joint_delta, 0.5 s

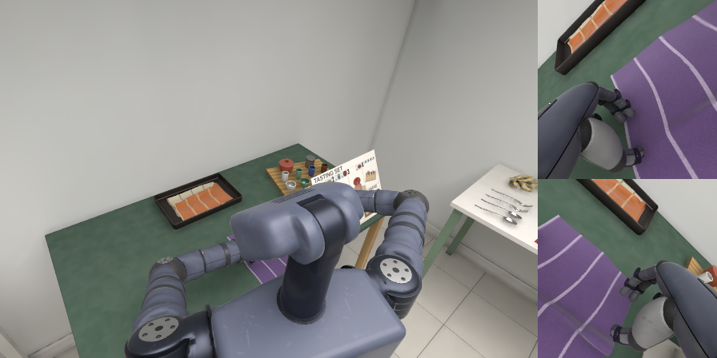R joints 87 53 -111 93 -115 32 -146, 603 -249 886, 1 1 -100, 92 38 2, 41, tips 15 19 125, 24 75 125, 6 75 125, -10 40 66, -21 39 60. L joints 60 2 -90 79 23 -88 99, 540 -65 815, 2 0 -100, -96 -29 -2, 40, tips 15 -19 124, 24 -74 125, 6 -75 125, -10 -40 66, -21 -39 60. Torso joints 721. Base. Camera -184 173 1760, 74 -31 -59, -34 -94 7

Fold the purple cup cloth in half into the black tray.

R474491504489450494546501t500500500r500500500l500500499 L498512498513498497501501t498501500i500500500m500500500r500500499l500500500 B500500500
